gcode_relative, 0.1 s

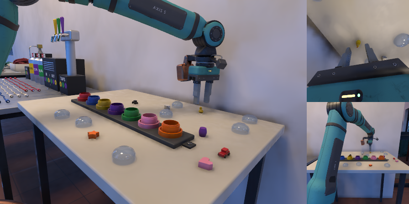R 656 -494 46, 0 0 -100, -90 44 0, 42. Camera 0 -680 191, 84 50 -23, 52 -86 4

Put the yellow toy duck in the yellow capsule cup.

G91 G1 X-1.0 Y0.2 Z-6.0 A0.0 B0.0 C0.5 S27.3
